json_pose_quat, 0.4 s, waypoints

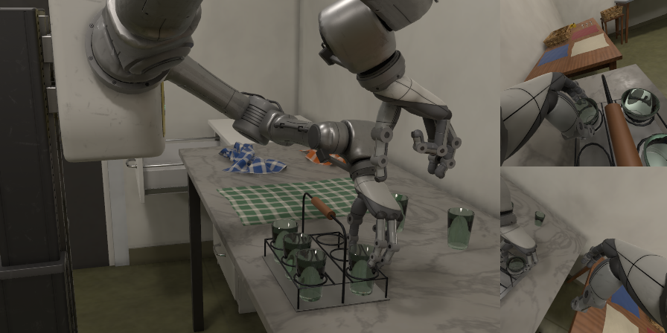R 450 -352 1100, 0 1 -100, 100 1 0, 79, tips 11 4 134, 25 99 136, 7 98 135, -11 43 71. L 483 -168 882, -25 -6 -97, -24 97 0, 53, tips 13 -15 134, 26 -85 135, 7 -85 136, -11 -47 60. Base. Camera 17 -1043 1319, 26 93 -26, 96 -27 0
{"right": {"position": [0.450, -0.352, 1.100], "rotation": [0.004, -0.702, -0.712, -0.002], "gripper": 0.079, "thumb": [0.011, 0.004, 0.134], "index": [0.025, 0.099, 0.136], "middle": [0.007, 0.098, 0.135], "ring": [-0.011, 0.043, 0.071]}, "left": {"position": [0.483, -0.168, 0.882], "rotation": [0.128, 0.117, -0.985, 0.016], "gripper": 0.053, "thumb": [0.013, -0.015, 0.134], "index": [0.026, -0.085, 0.135], "middle": [0.007, -0.085, 0.136], "ring": [-0.011, -0.047, 0.060]}, "base": [0.000, 0.000, 0.000]}

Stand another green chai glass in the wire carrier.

{"right": {"position": [0.450, -0.351, 1.100], "rotation": [0.004, -0.703, -0.711, -0.001], "gripper": 0.078, "thumb": [0.011, 0.003, 0.134], "index": [0.025, 0.098, 0.136], "ring": [-0.011, 0.044, 0.070]}, "left": {"position": [0.483, -0.168, 0.884], "rotation": [0.129, 0.120, -0.984, 0.017], "gripper": 0.063, "thumb": [0.012, -0.012, 0.134], "index": [0.026, -0.090, 0.135], "middle": [0.007, -0.091, 0.136], "ring": [-0.011, -0.045, 0.068]}}
